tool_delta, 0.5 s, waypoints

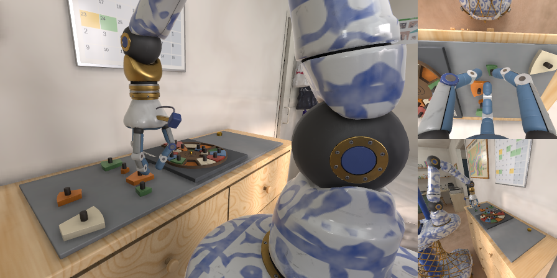R -131 186 444, 0 100 1, -94 0 -35, 23, tips 0 -20 147, 17 10 147, -17 10 147. Base. Camera 266, 0 27 96, 100 -2 0

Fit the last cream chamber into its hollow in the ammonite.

R579625508499501502499t500499500i500500500m500500500 B500500500
